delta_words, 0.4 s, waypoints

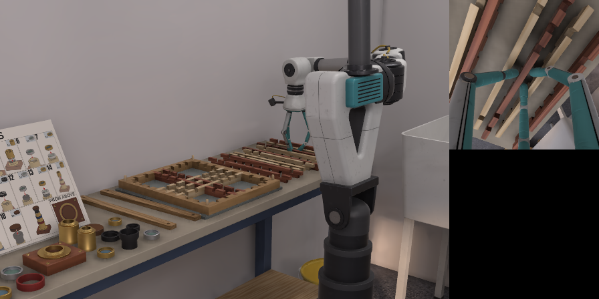R 250 664 2452, 0 100 0, 65 0 76, 23, tips 0 -18 199, 16 9 200, -16 9 200. Base. Camera 689, 0 26 97, 100 0 0

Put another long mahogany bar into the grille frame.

R right 0 close 10t500504500i495497500m504497500 B500500500
